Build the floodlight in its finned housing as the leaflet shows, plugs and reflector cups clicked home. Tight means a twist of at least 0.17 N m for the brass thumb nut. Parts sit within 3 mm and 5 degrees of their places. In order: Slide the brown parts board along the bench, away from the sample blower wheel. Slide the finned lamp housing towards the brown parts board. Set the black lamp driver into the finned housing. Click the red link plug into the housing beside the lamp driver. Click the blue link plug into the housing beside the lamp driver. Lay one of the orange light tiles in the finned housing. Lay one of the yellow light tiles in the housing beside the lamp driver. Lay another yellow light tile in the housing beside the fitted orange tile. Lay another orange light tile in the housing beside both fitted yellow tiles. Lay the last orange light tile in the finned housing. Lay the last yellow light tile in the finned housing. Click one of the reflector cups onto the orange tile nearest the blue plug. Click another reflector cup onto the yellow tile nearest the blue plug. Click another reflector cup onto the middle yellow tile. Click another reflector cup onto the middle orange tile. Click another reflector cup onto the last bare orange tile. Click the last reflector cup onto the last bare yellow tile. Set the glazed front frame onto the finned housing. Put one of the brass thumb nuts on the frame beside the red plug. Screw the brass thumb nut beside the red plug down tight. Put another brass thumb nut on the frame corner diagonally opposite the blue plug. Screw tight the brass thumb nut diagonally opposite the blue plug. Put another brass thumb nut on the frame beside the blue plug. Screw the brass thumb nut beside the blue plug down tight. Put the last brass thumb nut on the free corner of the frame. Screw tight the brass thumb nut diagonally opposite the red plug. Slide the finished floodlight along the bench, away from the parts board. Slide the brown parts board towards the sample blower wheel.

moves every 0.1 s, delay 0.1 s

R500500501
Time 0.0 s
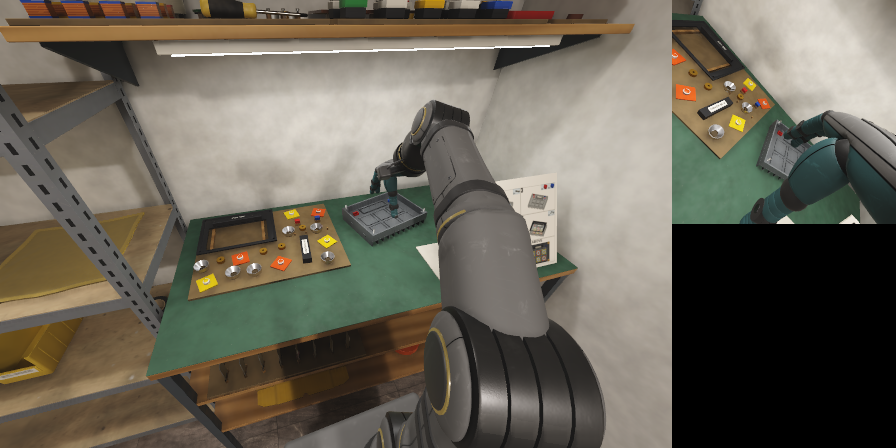C538 R525578370500600500469500595081t513490603i518589604m503590605e528551270

B503502500
B509509500
B518518500
B528526500
B536533501
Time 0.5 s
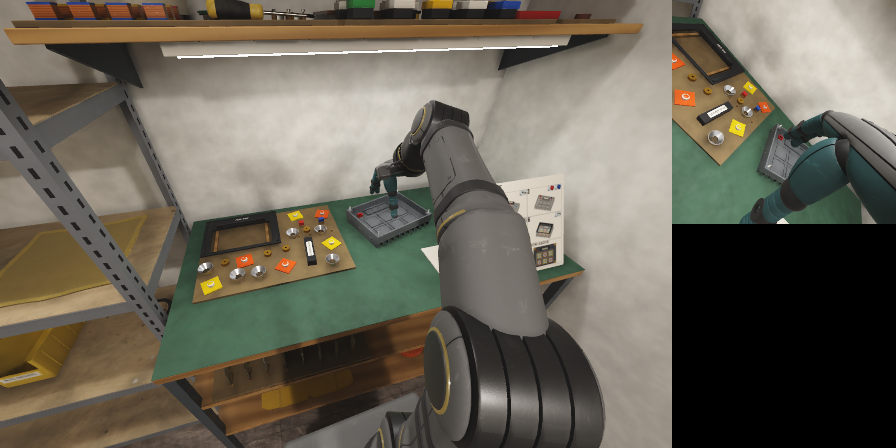C538 R525578370500600500469500595081t513490603i518589604m503590605e529551270

B541538501
B544542500
B546544500
B546544501
B544541501
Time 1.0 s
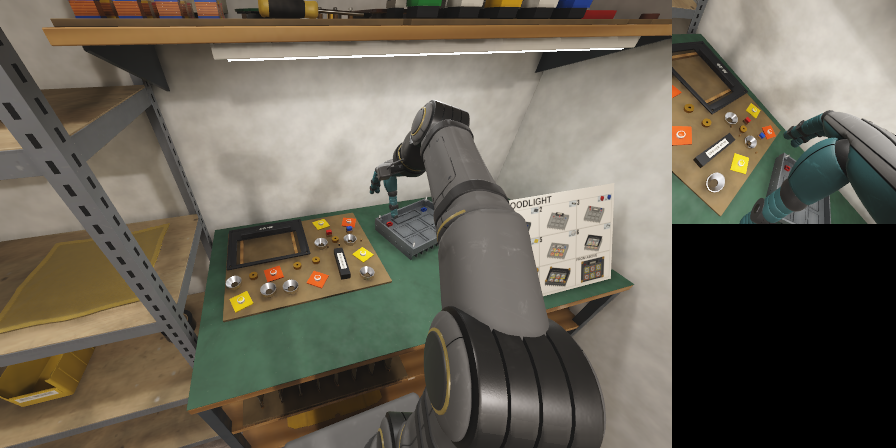C538 R525578370500600500469500595081t513490603i518589604m503590605e531551269

B540537500
B534531500
B526525500
B517517500
B508508500
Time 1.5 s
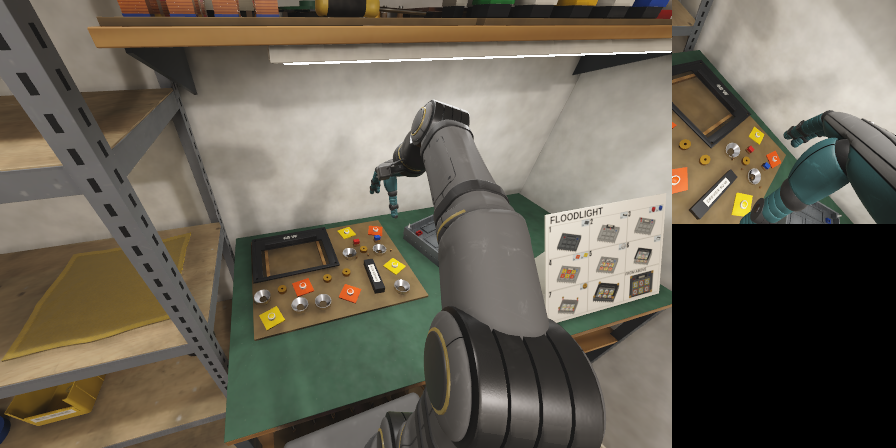C538 R525578370500600500469500595081t513490603i518589604m503590605e530551269

hold
hold
hold
hold
hold
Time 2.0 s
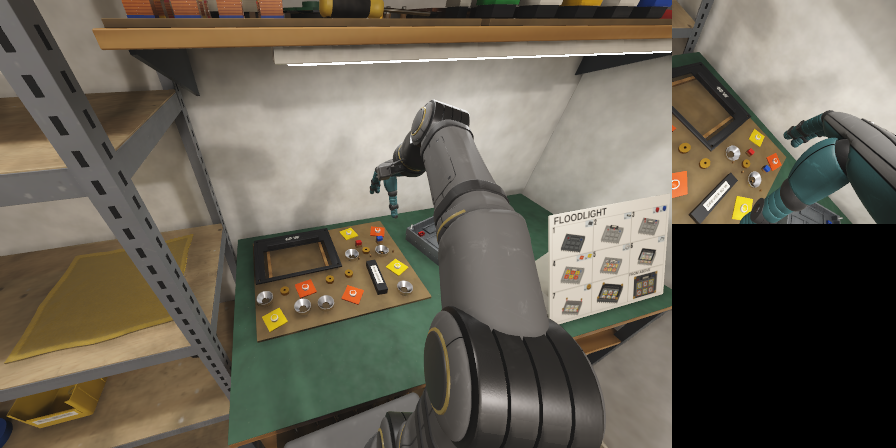C538 R525578370500600500469500595081t513490603i518589604m503590605e528551271

hold
R500501501
R500507501e500507500
R500515501e500515500
R500521501e500522500
R500520501e500521500
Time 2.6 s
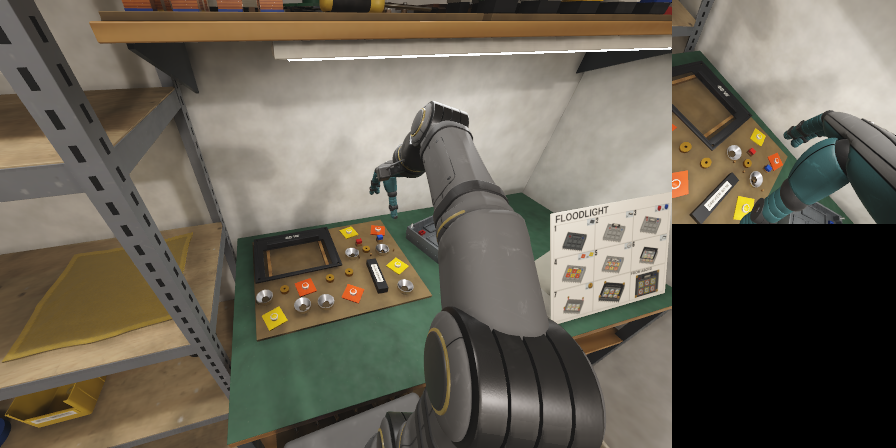C538 R525579370500600500469500595081t513490603i518589604m503590605e528550270

Re500515500
hold
hold
R501501500
hold
hold
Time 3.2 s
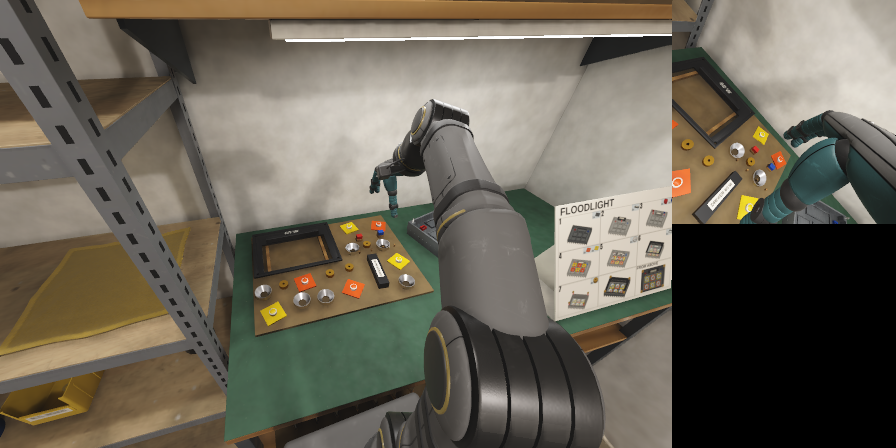C538 R525578370500600500469500595081t513490603i518589604m503590605e528551271

hold
R505508508
R510517515
R518529527500501500500
R524539536500502500500
R529548543
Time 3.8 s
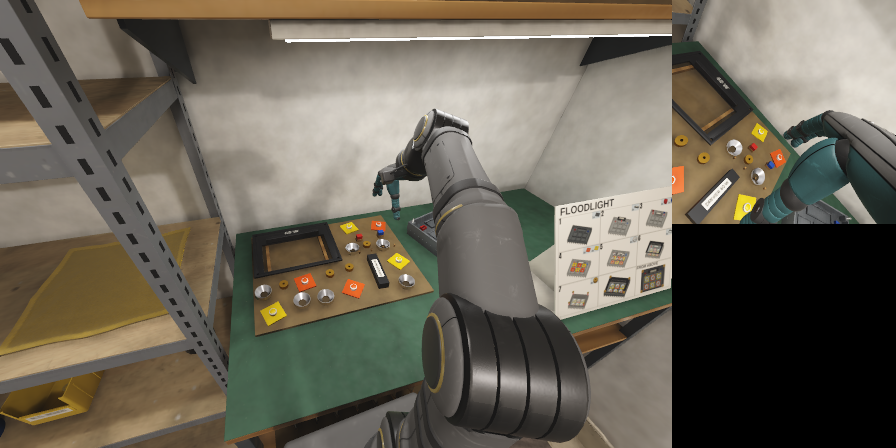C538 R528584375500600500469500595081t513490603i518589604m503590605e528551274

R532553547500502500500
R534556549500503500500
R535557550
R535558551501503500500
R535558551501503500500
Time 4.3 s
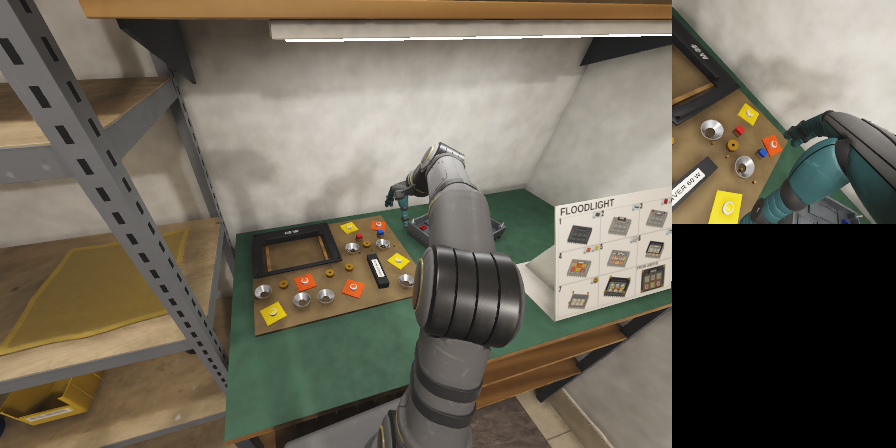C538 R541604393500600499472501596081t513490603i518589604m503590605e531554291

R535558551501503500500
R535557550500503499500
R533556548
R530553543501502500500
R522546533501502500500
